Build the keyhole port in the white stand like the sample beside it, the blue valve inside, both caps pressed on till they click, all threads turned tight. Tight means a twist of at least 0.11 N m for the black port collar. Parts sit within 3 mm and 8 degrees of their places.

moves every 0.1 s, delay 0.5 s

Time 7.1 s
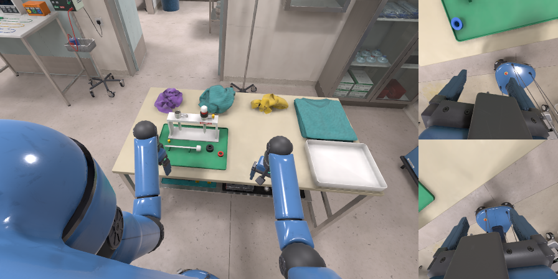C550 R558685350500600500589500454094e557638270 L447685365500600500589500454094e458651290

hold
B502502502
B506506507
B511512514
B516519521
B521525528
B525529533
B528532537
B530535540
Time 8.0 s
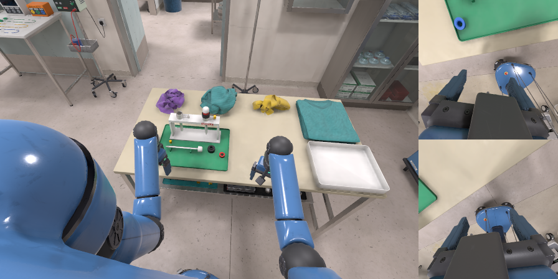C550 R557685350500600501589501454094e556638272 L447685366500600500589500454094e457651292

B531537542
B532538543
L499500500 B532537542
B530535541
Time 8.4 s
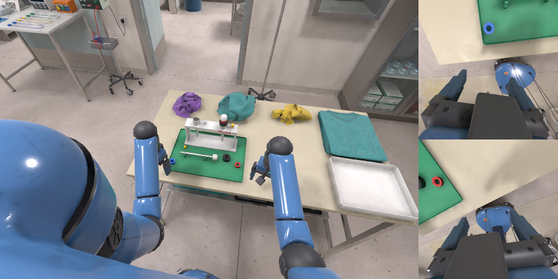C550 R558685350500600500589500454094e557638270 L447686365500600500589500454094e458651290

B528533538
B526530534
B522525529
B517520524
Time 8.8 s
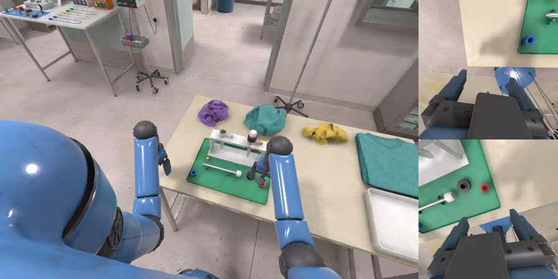C550 R558685350500600500589500454094e557638270 L447685365500600500589500454094e458651290

B512514517
B508508510
hold
hold
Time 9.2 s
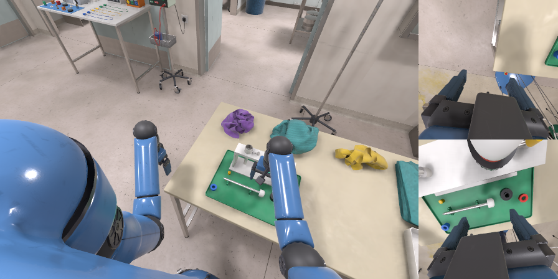C551 R558686349500600500589500454094e557637269 L447686365500600500589500454094e458651289

R505500493500496500500 L513501495502500500460 B500500500
R508501489500492500500 L526505492503500500460
R510502486500488500500 L537508489504500500460
R512503484500485500500 L545510487504500500500
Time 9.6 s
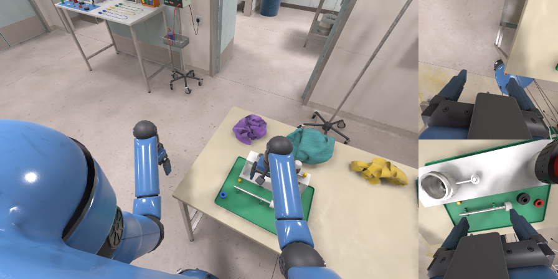C551 R558685349500600500589500454094e557637270 L447686365500600500589500454094e458651290

R513504483500484500500 L549509485503500499466
R512503483500483500500 L551508483501500498500
R512502483500483500500 L551509483
R512503483500484500500 L551509484498500499500
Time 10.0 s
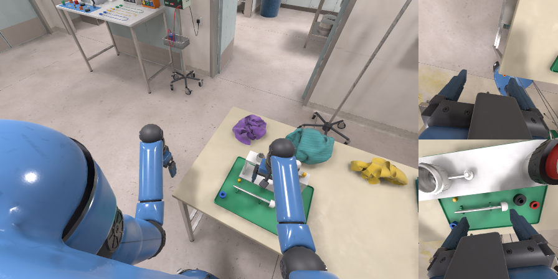C550 R561686346500600500593500464094e558640267 L457688363500600504589502454086e460653284

R512503484500484500500 L550509485497500499500
R512503484499485500500 L550510486497500500500
R510502487499488500500 L551511487497500500500
R508502491500492500500 L550512487
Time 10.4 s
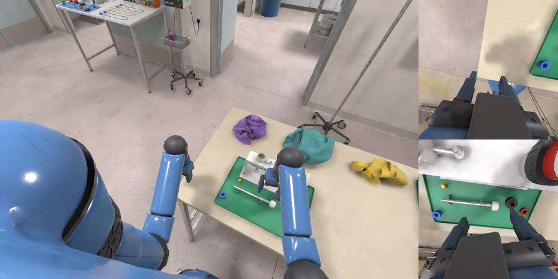C550 R567687338500600501600500492094e560644260 L482692355501600506589502454052e463654277

R504501494 L543513489498500500500
R501500498500499500500 L533514492
L519515496
L507515499
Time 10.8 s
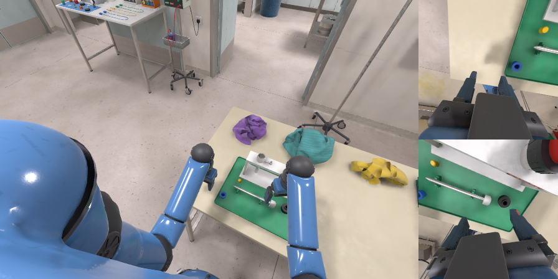C550 R572689331500600500599500513094e561647254 L505697349500600502589501454052e467653279

L501509500
hold
hold
hold
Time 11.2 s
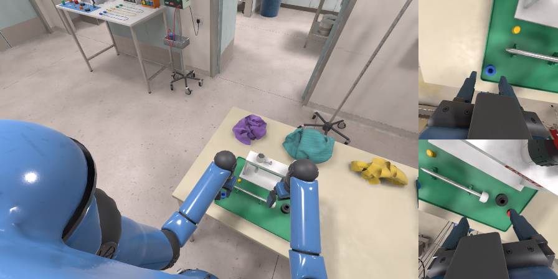C550 R572689331500600500599500515094e561647253 L516703346499600500589501454052e470653281

hold
L500504501
L500509502
L500510501
L499509500
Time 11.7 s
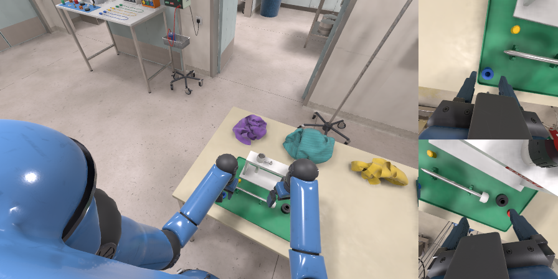C550 R572689331500600500599500515094e562647253 L517705346500600500589500454052e471653281

L500505500
hold
L500500500
hold
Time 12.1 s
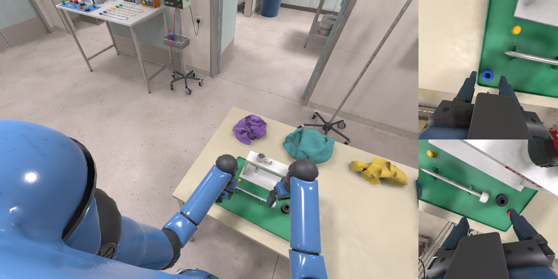C550 R572689331500600500599500515094e562647253 L517708347500600500589500454052e471653281

L500500500500500500460
L500499500500500500460
L500499500500500500460
hold
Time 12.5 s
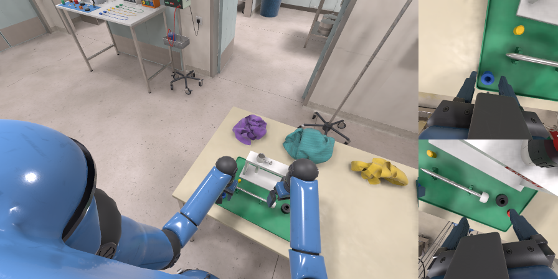C550 R572689331500600500599500515094e562647253 L517710347500600500589500454052e471653281

L500500499500500500460
L500500500500500500470
L500498500
L500489500
L501477501
L506465506502500499500
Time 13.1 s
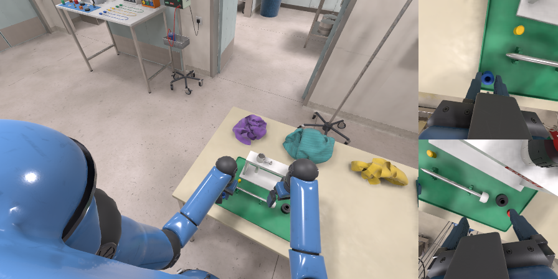C550 R572689331500600500599500515094e562647253 L517710347500600500589500454028e471653281

L512458510503500498500
L518457513505500496500
L523459517507500494500
L527462520509501493500
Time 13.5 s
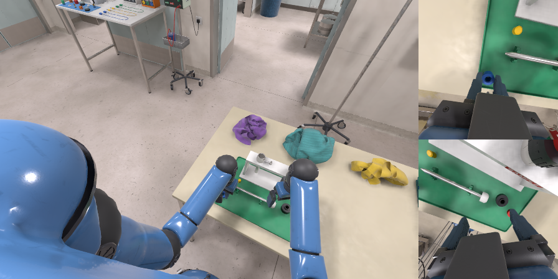C550 R572689331500600500599500515094e562647253 L517705347500600500589500454028e471653282

L530464521509501492500
L532466521508500493500
L534469522505500495500
L535473522501500498500
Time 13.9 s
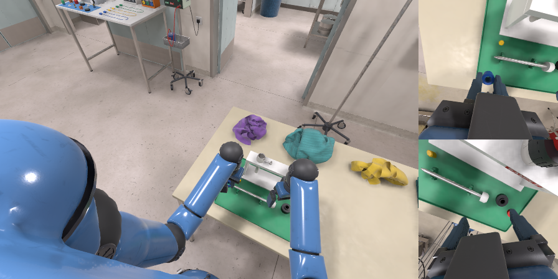C550 R572689331500600500599500515094e562647253 L525686353506599508589498454028e475651287

R500500500 L535476521496500502500
L533481519492500506500
L530486518489500509500
L523495513490500509500
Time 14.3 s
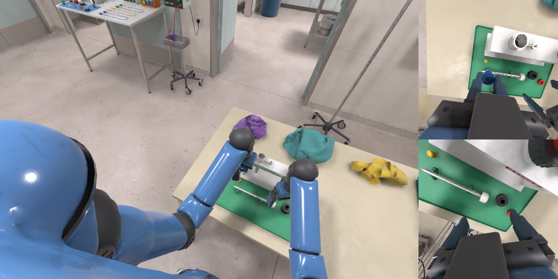C550 R573689331500600500599500515094e562647253 L539671363516597519588495453028e483647295

L516502508492500507500
L507509503495500504500
L501511500498500502500
L499508499
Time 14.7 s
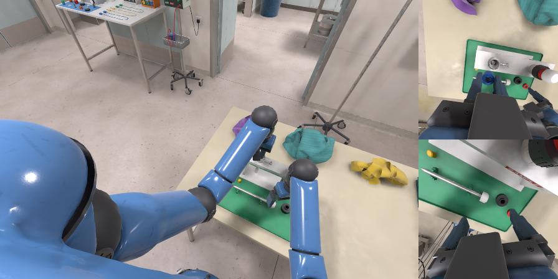C550 R572689331500600500599500515094e561647253 L553663372507599508589497454028e499633311

hold
hold
hold
L498503501
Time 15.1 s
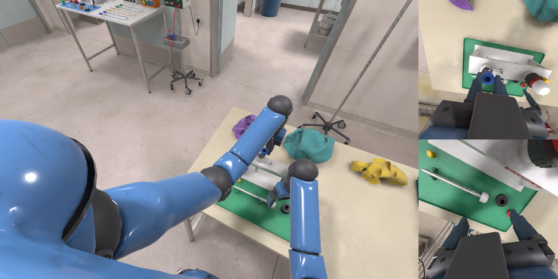C550 R572689330500600500599500515094e561647253 L557666374500600500589500454028e505626316

L496506501
L497508500
L499509500
L500510500
L500509500
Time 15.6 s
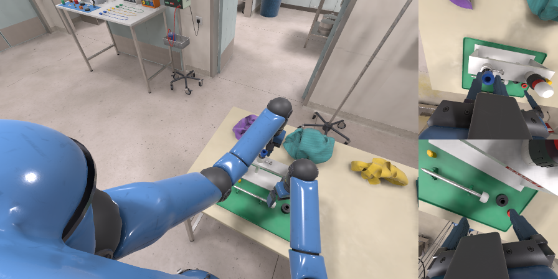C550 R572689331500600500599500515094e561647253 L557667374500600500589500454028e505626316

L500505499
hold
L500500500
hold
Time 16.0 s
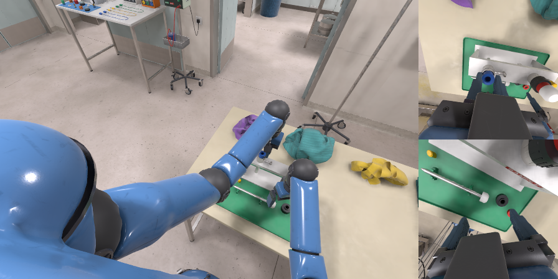C550 R572689331500600500599500515094e562647253 L557671374500600500589500454028e504627316

L500500500500500499510
L500500500500500499508
hold
hold
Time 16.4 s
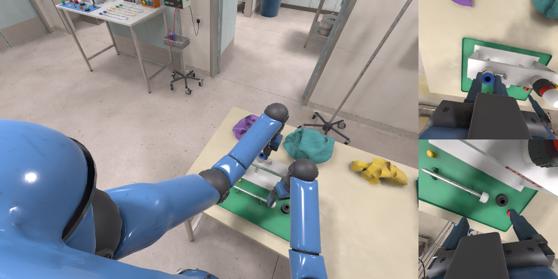C550 R572689331500600500599500515094e562647253 L556673374500600500589500454028e504627316

hold
hold
hold
hold
R503500495502497499500 L499493499501500500500
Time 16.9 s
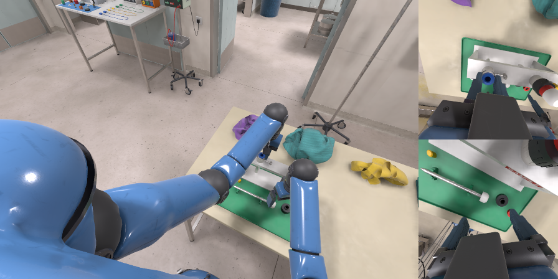C550 R572689331500600500599500515094e562647253 L556673374501600500589499454032e504628315

R506500490504495499500 L497487497502500499500
R508500487506492498500 L490488490505500496500
R510499485508490497500 L481495483507499494500
R510499484508489497500 L473506478510497493500
R509499485508489497500 L469516477512495493500
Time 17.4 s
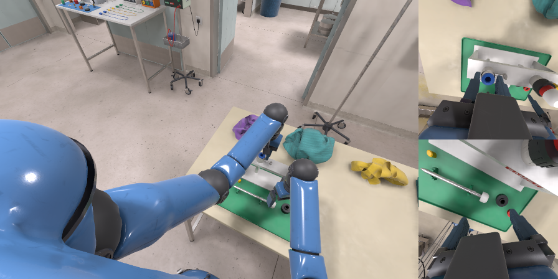C550 R573689330500600501599499517094e561648251 L556672374501600500589500454036e504628315

R508500488506492497500 L469528479510494494500
R506500492504495498500 L474538485508493496500
R503500496 L481545494506493499500
R501501499 L488549500504493500500
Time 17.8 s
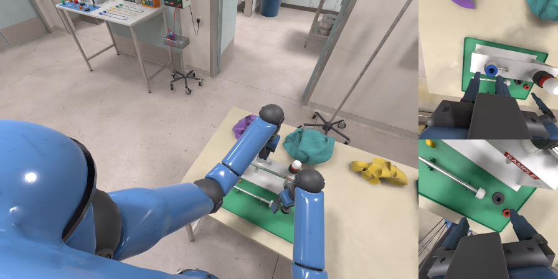C550 R576689324502599511596495528094e561651240 L550669369507599509589498455036e494639305

L494549505502494501500
L498546507500497502500
L500535507499499502500
L501523505
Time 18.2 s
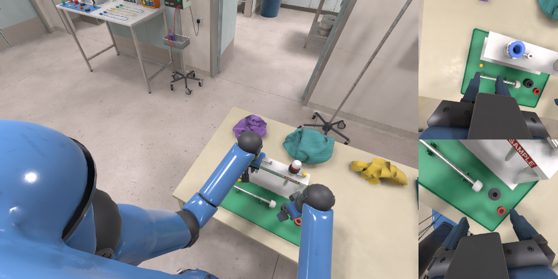C550 R580689320504598519592489538094e560653234 L539683361513596525593497463036e480650289

L501511502
L500503500
hold
hold
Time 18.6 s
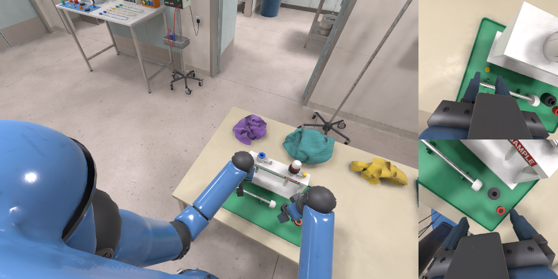C550 R580689320504598519592489538094e560653233 L536704363509596527595500470036e478650287

L501505501499500500500
L501510503
L501510504
L501508503
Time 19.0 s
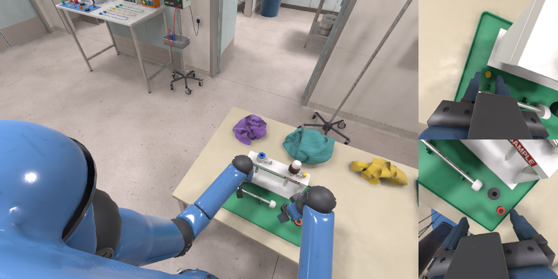C550 R580689320504598519592489538094e560653234 L536708364509596527595500470036e479650288

L500505501
L500501500
hold
hold
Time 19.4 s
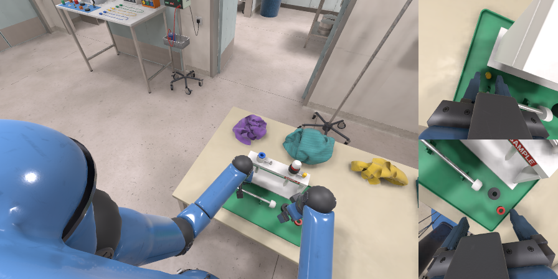C550 R580689320504598519592489538094e560653233 L537711365509596526595500470036e480650289

L500500499500500501464
hold
hold
hold
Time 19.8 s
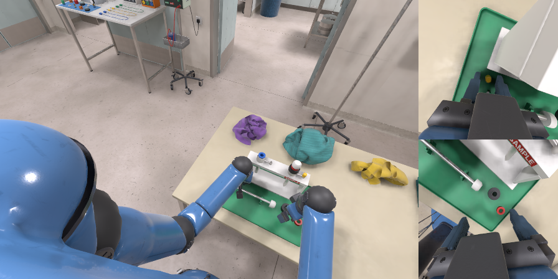C550 R580689320504598519592489538094e560653234 L537713366509596526595500470036e480649290

hold
hold
L500498500500499499500
L500488500501499498500
L501476499503497498500
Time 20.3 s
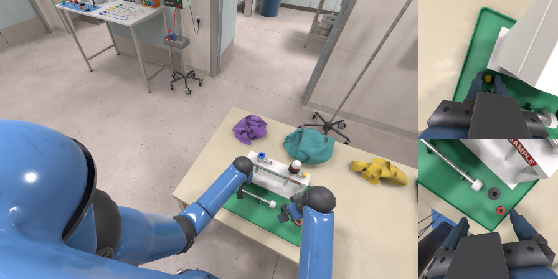C550 R580689320504598519592489538094e560653233 L537713365508596526595500470013e480649290

L505464494504492496500
L510456489504488495500
L515456486502485496500
L520458487500483497500
